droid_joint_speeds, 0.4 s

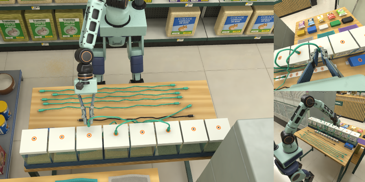R joints 20 32 0 95 54 17 -67, 717 -168 1048, 70 1 -72, 1 -100 -1, 12. Torso joints 373. Camera 1407 -89 2280, -56 10 -82, 9 99 6

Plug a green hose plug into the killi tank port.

[-0.11, 0.18, -0.10, -0.26, -0.11, 0.06, 0.18, 1.00, 0.000]
